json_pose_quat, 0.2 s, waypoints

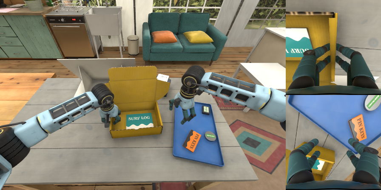R 464 -214 900, 1 0 -100, -93 -36 -1, 72, tips 18 -44 131, 19 44 131, -19 44 131, -19 -45 131. L 507 122 830, 14 0 -99, 0 100 0, 2, tips 18 9 131, 19 -10 131, -19 -10 131, -19 9 130. Base. Head -6 46. Camera 122 4 1394, 70 -8 -71, -10 -99 1
{"right": {"position": [0.464, -0.214, 0.900], "rotation": [0.002, -0.825, 0.565, -0.004], "gripper": 0.072, "thumb": [0.018, -0.044, 0.131], "index": [0.019, 0.044, 0.131], "middle": [-0.019, 0.044, 0.131], "ring": [-0.019, -0.045, 0.131]}, "left": {"position": [0.507, 0.122, 0.830], "rotation": [0.070, 0.002, 0.998, 0.001], "gripper": 0.002, "thumb": [0.018, 0.009, 0.131], "index": [0.019, -0.010, 0.131], "middle": [-0.019, -0.010, 0.131], "ring": [-0.019, 0.009, 0.130]}, "base": [0.000, 0.000, 0.000], "head": [-0.101, 0.800]}

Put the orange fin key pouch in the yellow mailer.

{"right": {"position": [0.377, -0.272, 0.852], "rotation": [-0.005, -0.928, 0.374, 0.000], "index": [0.019, 0.045, 0.131], "middle": [-0.019, 0.045, 0.131]}, "left": {"position": [0.507, 0.122, 0.829], "rotation": [0.069, 0.002, 0.998, 0.002], "gripper": 0.000, "thumb": [0.018, -0.015, 0.117], "index": [0.019, 0.028, 0.101], "middle": [-0.019, 0.027, 0.102], "ring": [-0.019, -0.027, 0.103]}}
